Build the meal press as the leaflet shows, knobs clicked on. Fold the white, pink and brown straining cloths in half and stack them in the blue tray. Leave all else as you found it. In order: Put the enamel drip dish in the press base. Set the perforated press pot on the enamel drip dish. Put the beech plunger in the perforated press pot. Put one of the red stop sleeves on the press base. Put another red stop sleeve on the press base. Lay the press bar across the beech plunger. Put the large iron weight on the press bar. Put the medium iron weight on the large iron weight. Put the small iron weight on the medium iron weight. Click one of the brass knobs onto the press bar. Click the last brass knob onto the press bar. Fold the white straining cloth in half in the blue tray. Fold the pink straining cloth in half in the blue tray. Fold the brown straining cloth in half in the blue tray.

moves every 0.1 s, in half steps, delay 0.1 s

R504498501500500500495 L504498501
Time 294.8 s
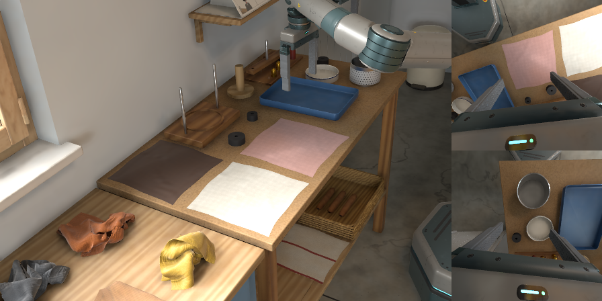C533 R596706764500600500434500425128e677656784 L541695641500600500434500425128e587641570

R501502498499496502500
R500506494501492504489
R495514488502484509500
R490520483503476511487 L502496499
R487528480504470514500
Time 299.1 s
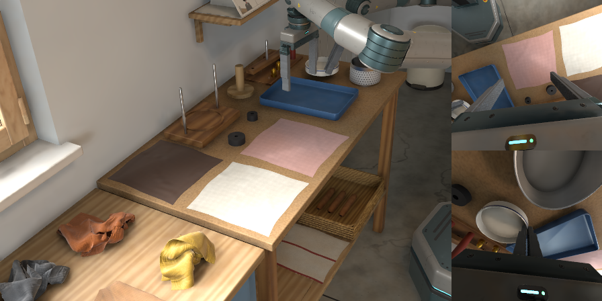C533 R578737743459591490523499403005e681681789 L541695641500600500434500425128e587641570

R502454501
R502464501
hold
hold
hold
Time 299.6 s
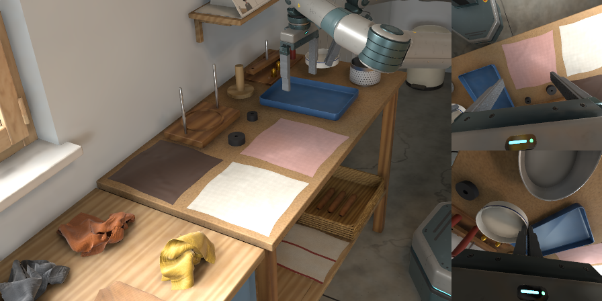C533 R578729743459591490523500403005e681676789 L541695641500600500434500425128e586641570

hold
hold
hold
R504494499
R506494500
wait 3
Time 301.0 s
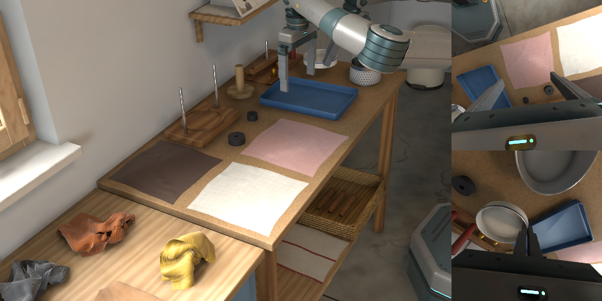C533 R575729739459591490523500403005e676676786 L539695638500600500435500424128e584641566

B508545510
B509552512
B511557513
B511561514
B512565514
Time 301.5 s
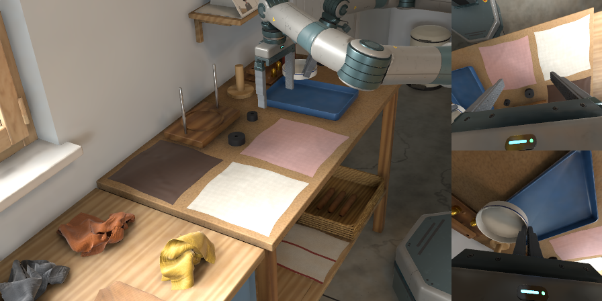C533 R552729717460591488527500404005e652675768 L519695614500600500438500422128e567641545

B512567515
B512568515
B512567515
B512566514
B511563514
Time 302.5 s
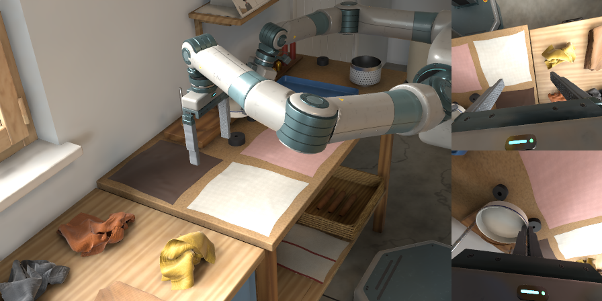C533 R495729654461591485537500407005e590675716 L474696549500600500446500416128e529641485

B505525506
B503517504
hold
hold
R505496504499500502500
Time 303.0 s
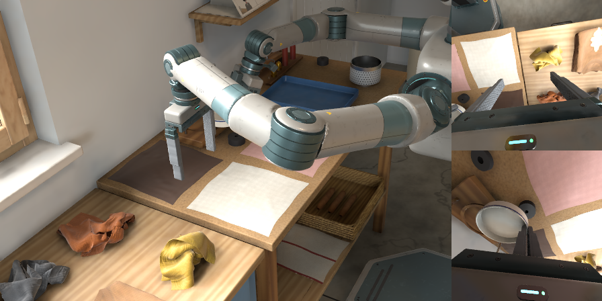C533 R486729643462591484539500408005e580675706 L466696537500600500448501415128e523641474

R504496501
hold
hold
hold
hold
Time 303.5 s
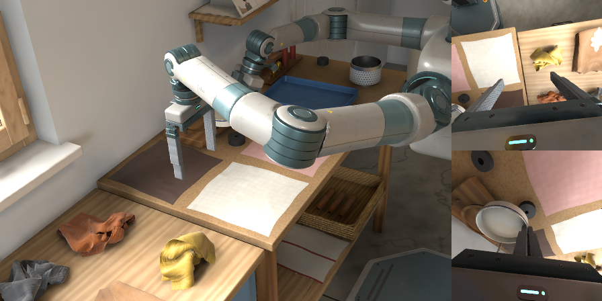C533 R486729643461591484539500408005e580676706 L467696537500600500448500415128e523641474

hold
R492498506500504500500
R480498511500510500500
R463500521500518500500
R448500529501524502500
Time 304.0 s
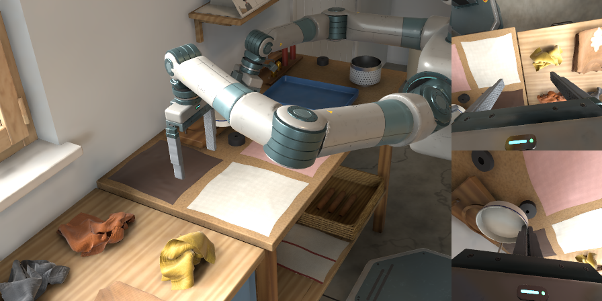C533 R485729644461591484537499407005e580676705 L467695537500600500448500415128e523641474

R433502537501530502500
R423502543501534502500
R421504544501534502500
R425506543501532502500
R437512538501526502500
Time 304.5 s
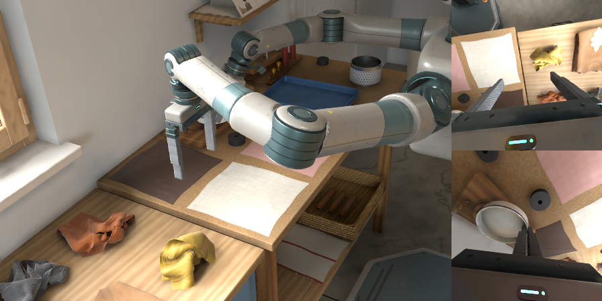C533 R472730650459591492519499402005e574675698 L467695537500600500448500415128e523641474

R449518533501518502500
R464520525
R474518518502506501500
R487512511
hold
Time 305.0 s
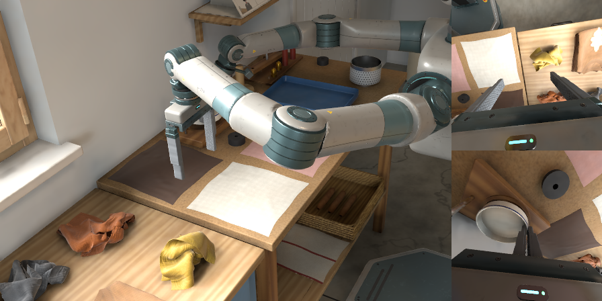C533 R462734657458591497507500400005e570676690 L467695537500600500448500415128e523641474

hold
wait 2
R504498501
R504500499
R504504499
R504506499
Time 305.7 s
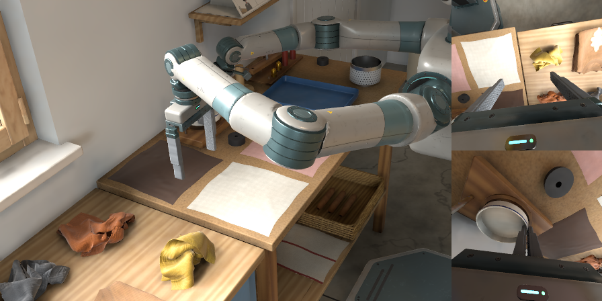C533 R461735657458591498506500400005e569676689 L467695537500600500448500415128e523641474

R502506501
R502506501
R502506501
R504506499
R504506501
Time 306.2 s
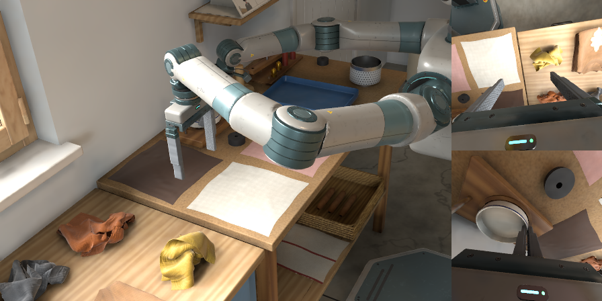C533 R461737657458591498506500400005e569677689 L467695537500600500448500415128e523641474

R504504501
R504504501
R504506501
hold
hold
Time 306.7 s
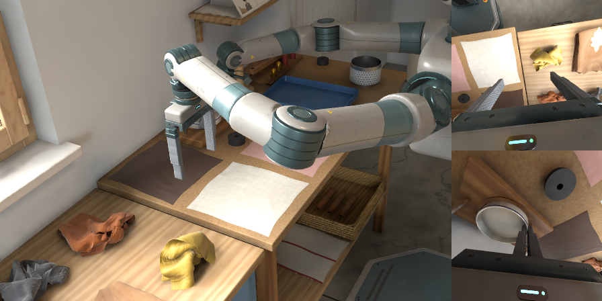C533 R461739657458591498506500400005e570678689 L467695537500600500448500415128e523641474

hold
R502500501500500500515
hold
hold
hold
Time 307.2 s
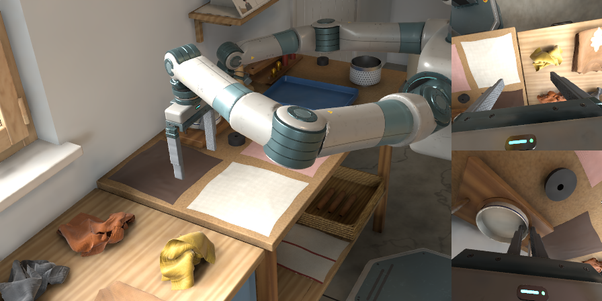C533 R461739657458591498506500400020e570679689 L467695537500600500448500415128e523641474

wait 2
R508484500
R516466501499500502503
R534442505499502502500
R553428511499502502508
R581430521500506500500
R603440532500510500507
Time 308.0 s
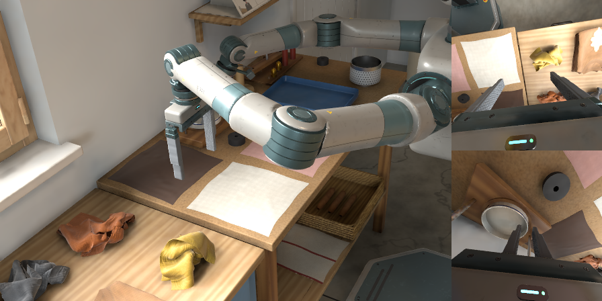C533 R465733657457590498505500400030e572675694 L467696537500600500448500415128e523641474

R620452538498514499500
R629458543498514501508
R632462546498516499500e576492592
R632464548500514500507e579492587
R631470552500514500500e581494581
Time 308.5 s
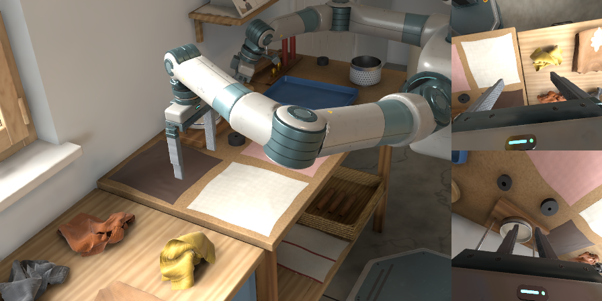C533 R486723664456590501497500400045e585670713 L467695537500600500448500415128e523641474

R629476558500514500508e586490579
R629482566498514499500
R627488572498512499507
R624494577498512499500
R621498578500510500507
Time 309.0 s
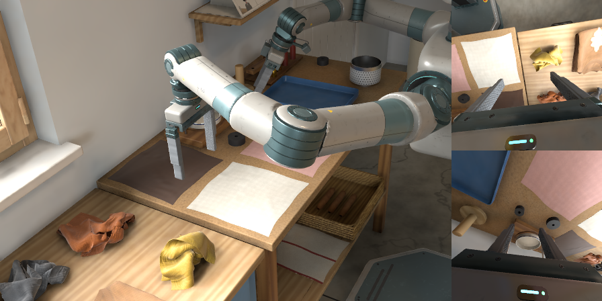C533 R510718675455589505488500401067e603668729 L467696537500600500448500415128e523641474

R618502582501510498500
R618504583501510498507
R618504583501512498500
R618504583500512500506
R618504583500510500500
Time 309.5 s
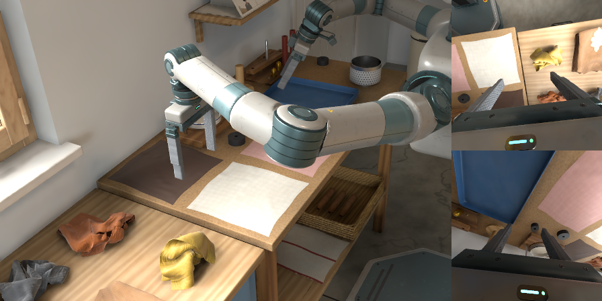C533 R533718691455589508481500402081e626669741 L467695537500600500448500415128e523641474

R618504583500510500507
R618502583500510500500
R618502583500510500507
R618504583500510500500
R616504583500510500507
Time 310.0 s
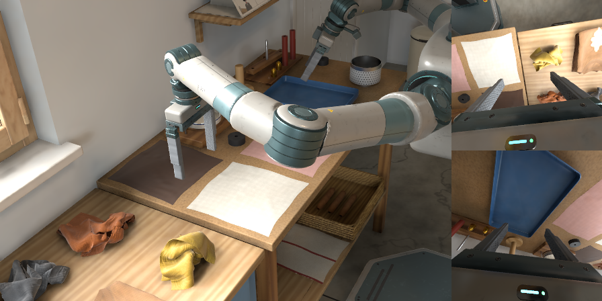C533 R556719707455589511474499403101e654671748 L467695537500600500448500415128e523641474

R616504581500510500500
R616502581500512500507
R616504581500512500500
R616504581502512501507
R616504583502510501500
